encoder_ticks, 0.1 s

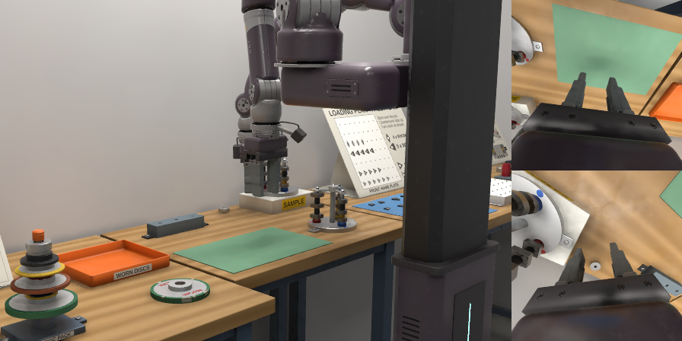R joints -14 67 29 59 -1 25 -27, 491 -80 79, 0 -1 -100, -67 74 0, 48. L joints -25 40 46 110 0 -17 25, 264 95 130, 1 -1 -100, 0 100 -1, 39. Torso joints 950. Base. Camera -811 1201 446, 70 -70 -17, -71 -71 0
1883,2807,2382,2725,2038,2329,1744,48,1769,2499,2571,3305,2042,1860,2333,39,950,0,0,2048

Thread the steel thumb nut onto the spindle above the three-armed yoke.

1863,2931,2280,2584,2045,2441,1756,48,1767,2542,2492,3361,2044,1839,2333,39,947,0,0,2048
